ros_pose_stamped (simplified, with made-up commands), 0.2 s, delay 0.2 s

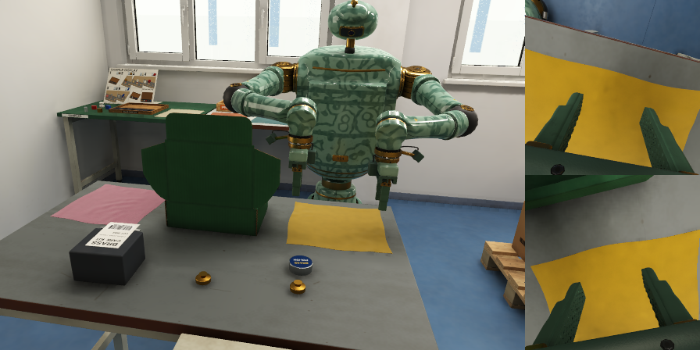R 565 -133 888, 0 -1 -100, -100 -1 0, 60. L 558 104 865, 0 0 -100, 100 1 0, 60. Base. Camera 1594 -66 1296, -93 -15 -34, -17 99 2
right_pose: {position: {x: 0.5649, y: -0.1327, z: 0.8882}, orientation: {x: 0.710, y: -0.704, z: 0.006, w: 0.002}}
right_gripper: {position: 0.0599}
left_pose: {position: {x: 0.5583, y: 0.1041, z: 0.8647}, orientation: {x: -0.703, y: -0.712, z: 0.001, w: 0.001}}
left_gripper: {position: 0.0602}
base: {forward: 0.0000, left: 0.0000, turn_left: 0.000}

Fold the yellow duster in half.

right_pose: {position: {x: 0.5652, y: -0.1329, z: 0.8790}, orientation: {x: 0.710, y: -0.704, z: 0.004, w: 0.003}}
left_pose: {position: {x: 0.5590, y: 0.1049, z: 0.8559}, orientation: {x: -0.703, y: -0.711, z: 0.002, w: 0.001}}
base: {forward: 0.0002, left: -0.0001, turn_left: 0.000}
